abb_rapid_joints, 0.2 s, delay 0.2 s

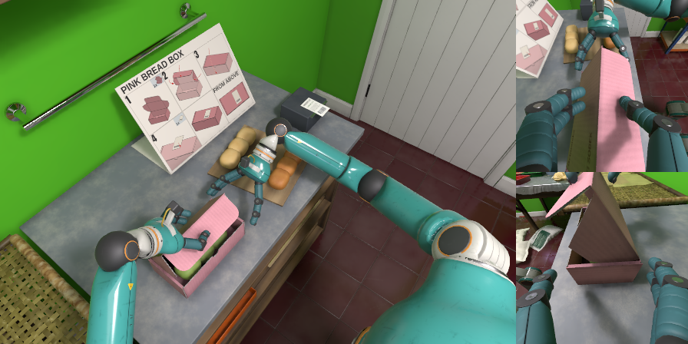R joints 71 45 -10 77 -80 87 -152, 602 -136 77, 1 85 -53, 100 -1 0, 126, tips 0 -75 145, 12 74 147, -12 74 147. L joints 98 51 -43 85 -76 72 -131, 596 4 165, 5 -72 -69, -100 1 -8, 48, tips 0 33 146, 12 -31 147, -12 -32 147. Torso joints 343. Base. Camera 224 245 916, 37 -48 -79, -79 -61 0
T_ROB_R: MoveAbsJ [70.6,44.9,-9.7,76.5,-80.0,87.3,-152.2], vmax, fine, tool0;
T_ROB_R: g_MoveTo 126.1;
T_ROB_R: Set_thumb [0.0,-74.9,145.2];
T_ROB_R: Set_index [11.5,73.7,146.5];
T_ROB_R: Set_middle [-11.5,74.2,146.8];
T_ROB_L: MoveAbsJ [97.9,50.9,-43.0,85.1,-76.1,71.6,-131.4], vmax, fine, tool0;
T_ROB_L: g_MoveTo 48.0;
T_ROB_L: Set_thumb [0.0,33.4,145.6];
T_ROB_L: Set_index [11.5,-31.5,146.9];
T_ROB_L: Set_middle [-11.5,-31.9,147.1];
Set_torso [342.9];
Set_base [0.0,0.0,0.0];

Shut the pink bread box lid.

T_ROB_R: MoveAbsJ [71.2,41.7,-12.3,75.7,-82.1,84.7,-152.7], vmax, fine, tool0;
T_ROB_R: Set_thumb [0.0,-75.1,145.2];
T_ROB_R: Set_index [11.5,73.6,146.6];
T_ROB_R: Set_middle [-11.5,74.1,146.9];
T_ROB_L: MoveAbsJ [97.4,51.2,-43.2,85.7,-76.7,70.8,-130.6], vmax, fine, tool0;
T_ROB_L: g_MoveTo 48.6;
T_ROB_L: Set_index [11.5,-31.6,146.8];
T_ROB_L: Set_middle [-11.5,-32.0,147.0];
Set_base [0.1,0.0,0.0];
